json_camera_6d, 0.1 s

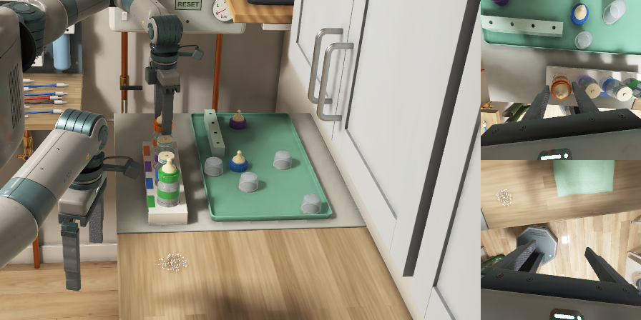R -279 178 1375, -8 86 51, -12 50 -86, 128. L -201 -93 1983, -8 86 50, 36 49 -79, 58. Base. Camera 1052, 8 -86 -51
{"right": {"position": [-0.279, 0.178, 1.375], "rotation": [0.990, 0.128, -0.063, -0.119, 0.496, -0.860], "gripper": 0.128}, "left": {"position": [-0.201, -0.093, 1.983], "rotation": [0.928, -0.124, 0.350, 0.364, 0.494, -0.790], "gripper": 0.058}, "base": [0.000, 0.000, 0.000]}

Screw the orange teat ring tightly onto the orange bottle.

{"right": {"position": [-0.279, 0.178, 1.375], "rotation": [0.990, 0.129, -0.062, -0.119, 0.496, -0.860], "gripper": 0.128}, "left": {"position": [-0.201, -0.093, 1.983], "rotation": [0.485, -0.411, 0.772, 0.871, 0.304, -0.386], "gripper": 0.057}, "base": [0.000, 0.000, 0.000]}
